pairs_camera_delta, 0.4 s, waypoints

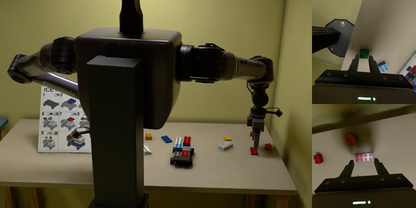R 444 167 1774, 0 93 35, -14 35 -93, 62. L -226 237 1585, -1 93 36, -25 -35 90, 29. Base. Camera 852, 0 -93 -36

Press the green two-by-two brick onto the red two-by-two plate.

R: position x=-2 y=+32 z=+14 rotation rx=+0.4 ry=+0.2 rz=-0.2 | L: position x=+0 y=+0 z=+1 | base forward=+0 left=+0 turn_left=+0.0
